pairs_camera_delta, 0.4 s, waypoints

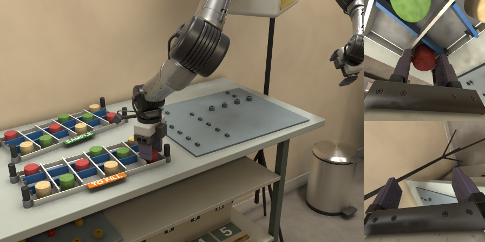R 585 -187 1573, -6 33 94, 23 92 -31, 94. L -91 89 1253, 0 91 42, 45 -38 81, 46. Base. Camera 644, 0 -91 -42

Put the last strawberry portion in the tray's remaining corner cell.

R: position x=+0 y=+0 z=+0 | L: position x=+3 y=-47 z=-20
